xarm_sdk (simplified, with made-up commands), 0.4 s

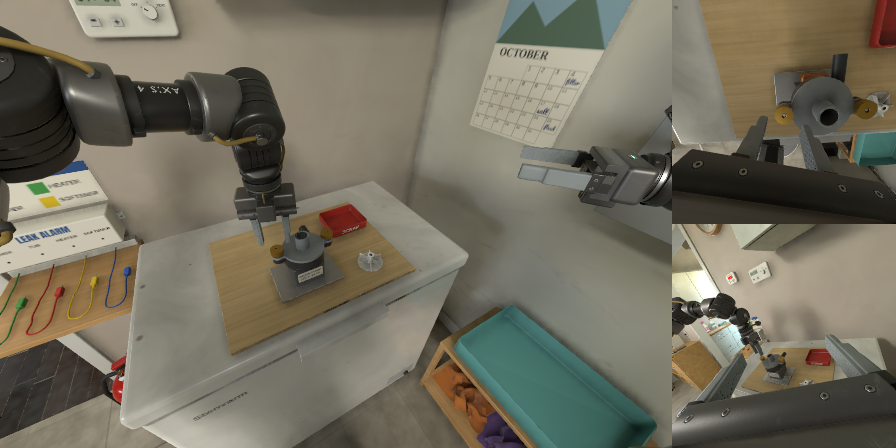R 444 -386 377, 69 72 -7, 71 -70 -11, 110. L 569 39 179, 0 0 -100, 0 -100 0, 46. Base. Camera 135 -16 549, 77 -15 -62, -19 -98 0
right.set_servo_cartesian([444.5, -386.0, 377.0, -122.1, -82.4, -12.0])
right.set_gripper_position(850)
left.set_servo_cartesian([568.6, 39.3, 178.8, 180.0, -0.1, -0.1])
left.set_gripper_position(352)
base.move(0.0, 0.0, 0.0)

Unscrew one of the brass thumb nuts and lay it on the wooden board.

right.set_servo_cartesian([444.4, -386.4, 376.9, -122.1, -82.4, -12.1])
left.set_servo_cartesian([572.2, 39.2, 157.0, 180.0, -0.1, -0.1])
